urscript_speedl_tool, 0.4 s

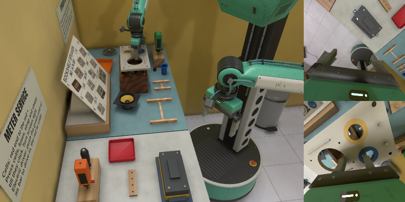R -89 769 1306, 0 100 0, 24 0 97, 50. L 219 629 619, 0 100 0, -60 0 80, 110. Base. Camera 963, -1 65 76, 100 1 0

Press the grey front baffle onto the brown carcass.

speedl(in_tool([0.054, 0.054, 0.102, 0.00, 0.00, 0.00]), a=5) # right
rq_move(162) # right
speedl(in_tool([0.001, 0.001, 0.000, 0.00, 0.00, 0.00]), a=5) # left
rq_move(0) # left
set_base([0.000, 0.000, 0.000])
